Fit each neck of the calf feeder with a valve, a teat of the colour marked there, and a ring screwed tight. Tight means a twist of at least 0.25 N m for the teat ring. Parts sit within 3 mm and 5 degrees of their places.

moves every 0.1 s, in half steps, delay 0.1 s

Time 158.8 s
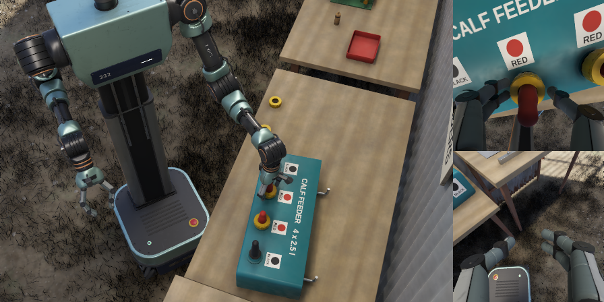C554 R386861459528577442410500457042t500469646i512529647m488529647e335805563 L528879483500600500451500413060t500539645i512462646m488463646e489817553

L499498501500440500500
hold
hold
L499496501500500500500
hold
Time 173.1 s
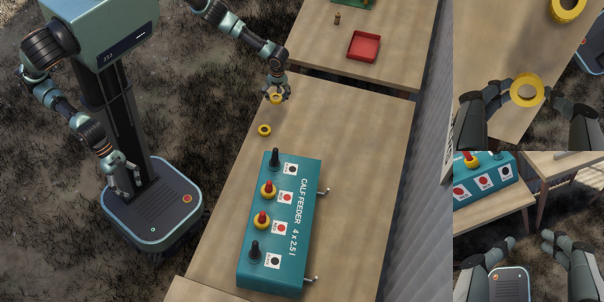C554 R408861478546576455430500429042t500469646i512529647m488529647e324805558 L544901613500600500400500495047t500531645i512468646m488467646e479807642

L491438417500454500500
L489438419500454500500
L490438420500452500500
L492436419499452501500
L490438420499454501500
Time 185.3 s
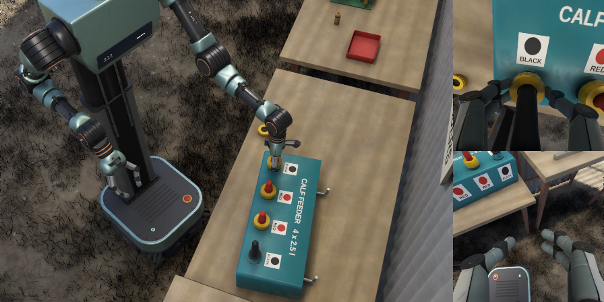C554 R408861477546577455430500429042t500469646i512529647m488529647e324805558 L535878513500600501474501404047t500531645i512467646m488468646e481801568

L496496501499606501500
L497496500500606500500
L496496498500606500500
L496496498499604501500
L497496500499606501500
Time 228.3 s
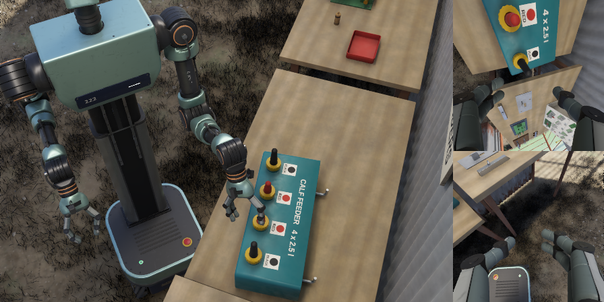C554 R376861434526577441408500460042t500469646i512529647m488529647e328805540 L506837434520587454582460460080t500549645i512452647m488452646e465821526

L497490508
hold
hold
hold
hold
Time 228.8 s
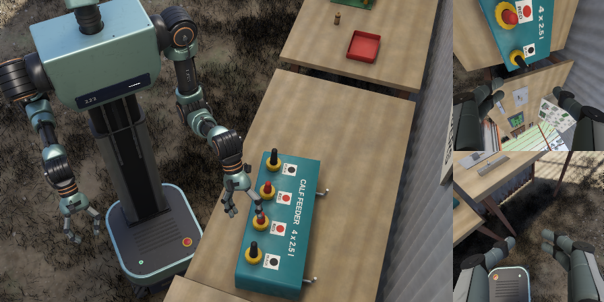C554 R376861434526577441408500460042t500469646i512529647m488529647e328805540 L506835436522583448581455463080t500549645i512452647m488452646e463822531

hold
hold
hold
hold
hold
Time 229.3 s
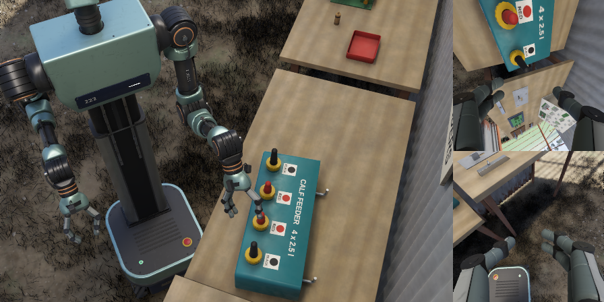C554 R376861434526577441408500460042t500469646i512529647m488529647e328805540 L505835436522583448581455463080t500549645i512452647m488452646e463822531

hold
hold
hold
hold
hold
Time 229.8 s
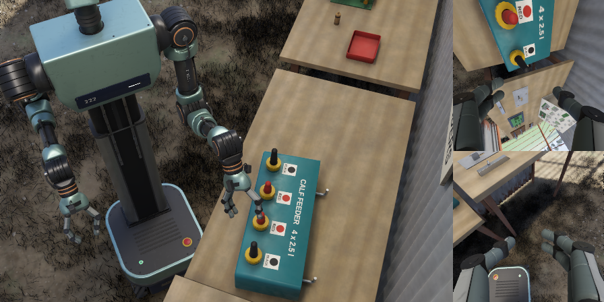C554 R376861434526577441408500460042t500469646i512529647m488529647e328805540 L506835436522583448581455463080t500549645i512452647m488452646e463822531

done
